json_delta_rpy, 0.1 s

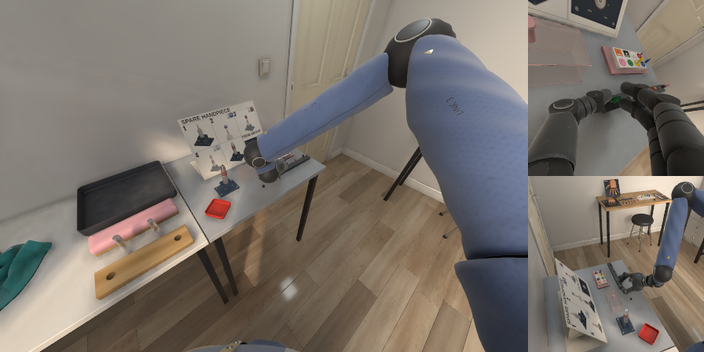R 831 4 46, 81 -10 -57, 26 -82 52, 13, tips 0 -18 176, 15 16 178, -15 17 178. Base. Camera 141 5 597, 75 7 -66, 9 -100 0

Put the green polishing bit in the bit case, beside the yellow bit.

{"arm": {"position": {"x": 0.4, "y": -0.2, "z": -0.3}, "grip": 0.05, "thumb": {"thumb_x": 0.0, "thumb_y": 3.1, "thumb_z": 1.0}, "index": {"index_x": 0.0, "index_y": -4.9, "index_z": -0.1}, "middle": {"middle_x": 0.0, "middle_y": -3.6, "middle_z": 0.1}}}
